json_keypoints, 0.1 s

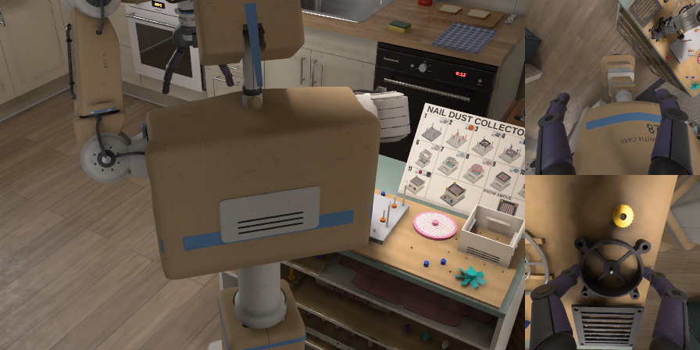R 433 -228 29, 0 0 -100, -69 73 0, 87, tips 0 -54 146, 0 50 147. L 275 72 558, 0 0 -100, 0 -100 0, 126, tips 0 75 146, 0 -74 147. Base. Camera -966 200 1148, 81 -18 -56, -23 -97 -2
{"right": {"points": [433.1, -228.5, 149.5, 469.7, -267.4, 29.4, 396.1, -189.4, 29.6], "thumb": [0.0, -53.6, 146.0], "index": [0.0, 50.2, 146.5]}, "left": {"points": [275.1, 71.9, 678.3, 274.7, -0.9, 558.2, 274.7, 145.2, 558.5], "thumb": [0.0, 74.6, 146.0], "index": [0.0, -74.0, 146.6]}, "base": [0.0, 0.0, 0.000]}

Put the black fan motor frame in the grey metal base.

{"right": {"points": [433.8, -228.8, 161.6, 465.3, -262.3, 41.5, 401.9, -195.1, 41.7], "thumb": [0.0, -27.3, 144.2], "index": [0.0, 13.0, 140.6]}, "left": {"points": [274.9, 71.9, 678.4, 274.6, -1.0, 558.3, 274.6, 145.1, 558.5]}, "base": [0.1, 0.0, 0.000]}
